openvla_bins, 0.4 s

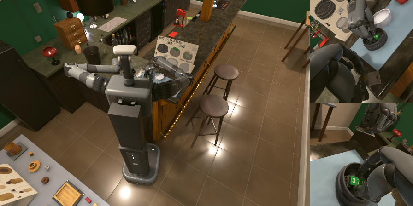R -67 -270 1621, -12 64 76, -99 -14 -4, 6, tips 16 30 123, 25 60 124, 6 45 63, -14 42 56. L -231 -267 1568, 3 60 80, -77 52 -36, 4, tips 17 -30 108, 25 -56 109, 6 -45 65, -13 -42 58. Base. Camera 1131, 0 -62 -78

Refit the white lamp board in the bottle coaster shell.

127 130 132 134 145 115 0 128 128 128 128 128 128 128 128 128 128 128 128 128 128 128 128 128 128 1 128 128 128 128 128 128 128 128 128 128 128 128 128 128 128
